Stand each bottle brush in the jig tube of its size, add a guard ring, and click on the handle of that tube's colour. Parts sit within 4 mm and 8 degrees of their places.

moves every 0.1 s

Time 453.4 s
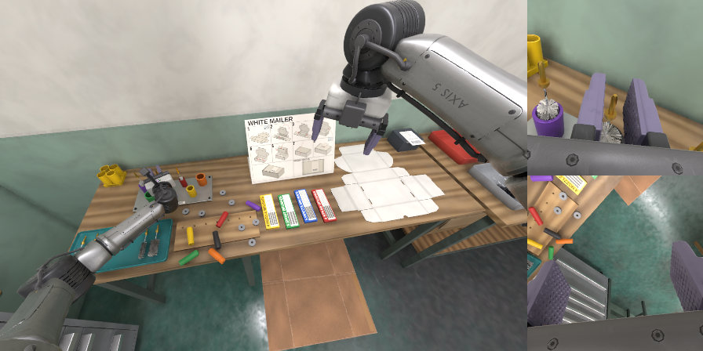C551 R541567325500600500591500458094e579542256 L387652382445501583583501555020e379632272

L507494482491500497500
L504503478482500494500
L503512474474501491508
L503516469469502489500
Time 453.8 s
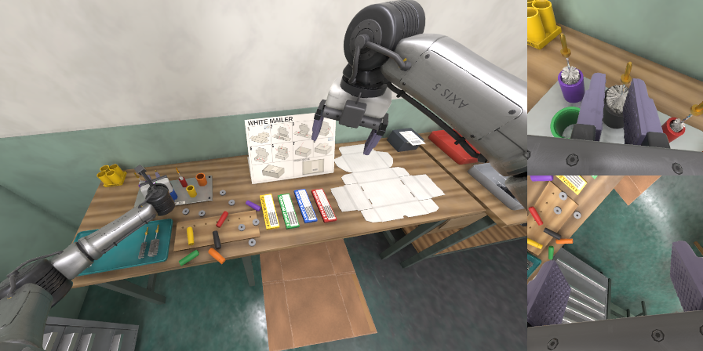C551 R541567325500600500591500458094e579542256 L389654371447532579584508553020e370627268

L503518466467504488500
L504518465466505487500
L505517464466506486500
L506516464466507485500
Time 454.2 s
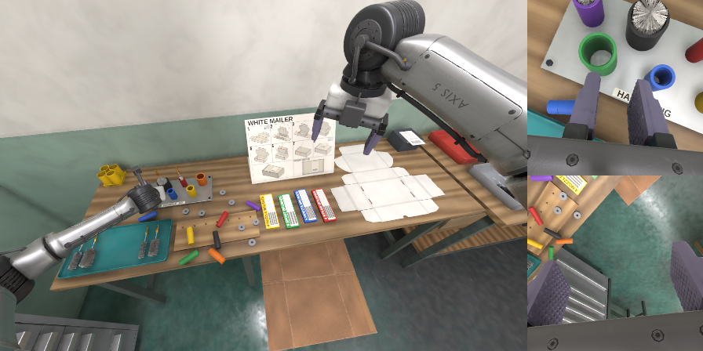C551 R541567325500600500591500458094e579542256 L391661356464576555591515539028e361614266

L506516463467507485500
L505515462467508484500e490478499
L505513464469508483500e493485498
L505511468473507484500
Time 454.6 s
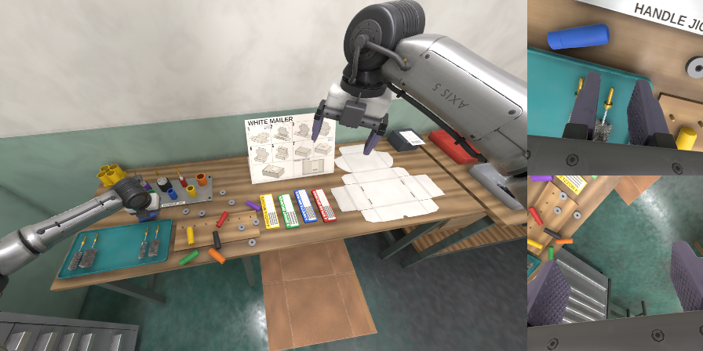C551 R541567325500600500591500458094e579542256 L393667340489598516597507522028e356604265

L504508476480506487500
L502505486488503492500
L501502493495501497500
hold
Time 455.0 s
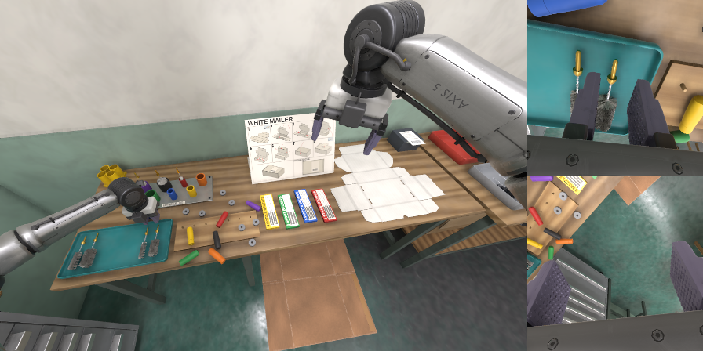C551 R541567325500600500591500458094e579542256 L394669334500600500599500517028e355603265

hold
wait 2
L500502500
L499505501499500500500
L499511501
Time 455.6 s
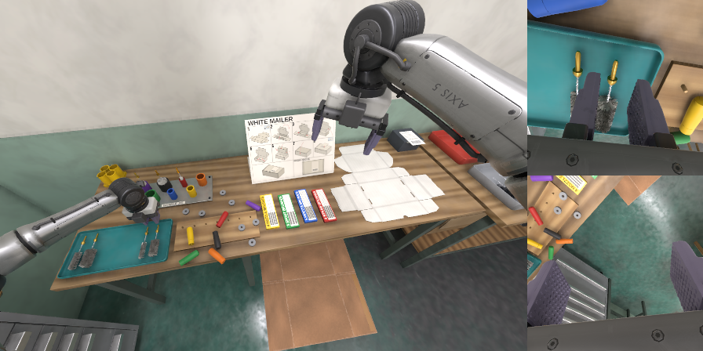C551 R541567325500600500591500458094e579542256 L394670334500600500599500517028e356604265

L500517500
L501520499
L500520500
L500519500
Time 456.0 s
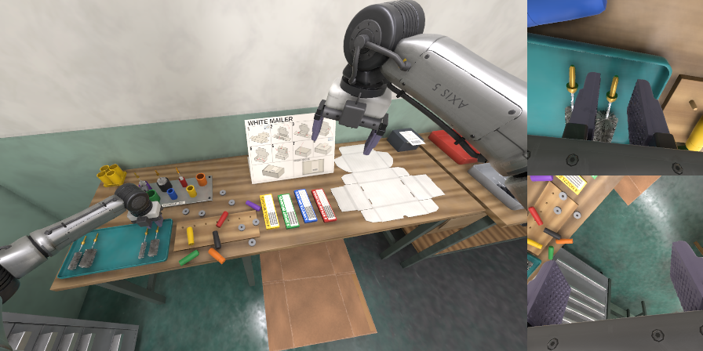C551 R541567325500600500591500458094e579542256 L394678334500600499599500517028e358609265

L500518500501500500477
L500513500
L500507500500500500472
hold
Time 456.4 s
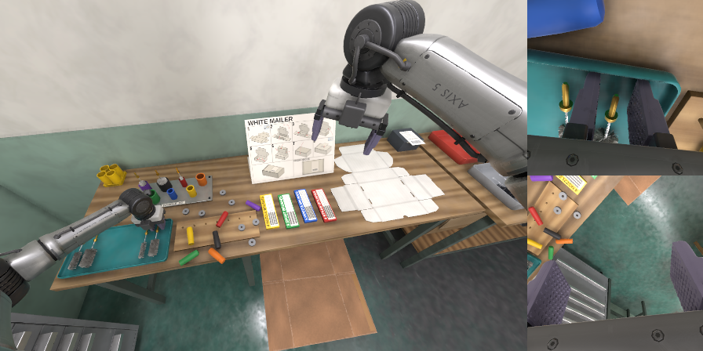C551 R541567325500600500591500458094e579542256 L394684334500600500599500517028e360613265

hold
hold
hold
hold
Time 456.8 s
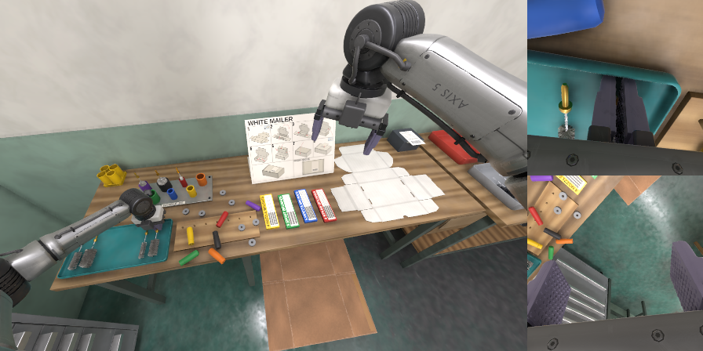C551 R541567325500600500591500458094e579542256 L394684334500600500599500517004e360613265

hold
L500496500
L500490500
L500478501
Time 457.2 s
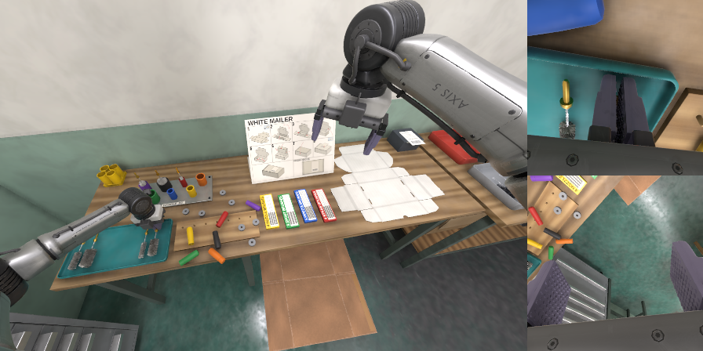C551 R541567325500600500591500458094e579542256 L394682334500600500599500517004e359612265

L501467504502499501500
L506460515509497506500e495483505
L513458526516495510500e502493509
L520458536523493514500e510506514
